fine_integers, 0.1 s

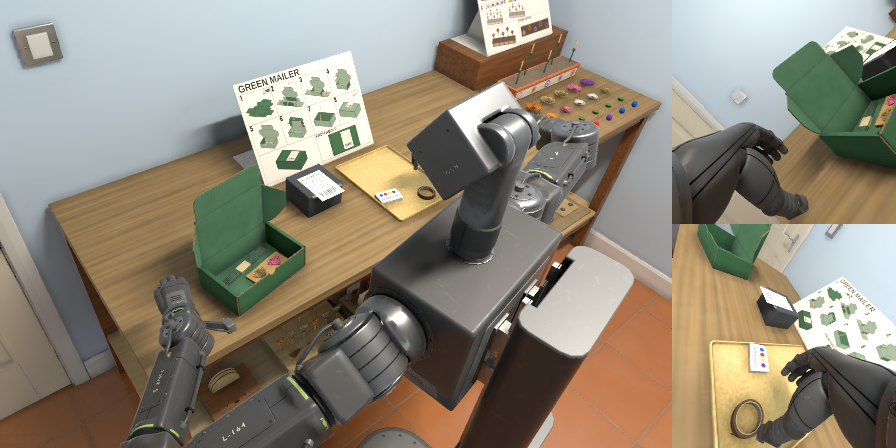R 430 -550 905, 0 1 -100, 87 50 1, 63, tips 13 2 105, 18 77 106, 3 77 105, -11 78 102, -23 79 90. L 507 224 923, 45 -20 -87, -79 36 -50, 53, tips 12 -6 104, 18 -73 105, 3 -72 105, -10 -72 103, -23 -74 92. Base. Camera -147 551 1770, 47 -57 -67, -74 -67 5
43014,-55030,90457,-15704,-27178,-142,6310,1264,161,10457,1766,7727,10562,342,7734,10536,-1056,7767,10171,-2313,7905,9022,50685,22425,92303,-15170,23429,-6238,5346,1236,-643,10431,1775,-7262,10543,321,-7236,10513,-1002,-7229,10257,-2282,-7449,9187,0,0,0

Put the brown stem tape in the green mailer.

42780,-55266,87267,-15700,-27171,-6,6313,1268,134,10455,1768,7710,10563,334,7802,10517,-1057,7751,10171,-2279,7907,8991,50689,22433,92296,-15172,23430,-6236,5384,1240,-649,10433,1740,-7335,10468,319,-7266,10509,-1001,-7244,10258,-2280,-7447,9191,5,-12,3
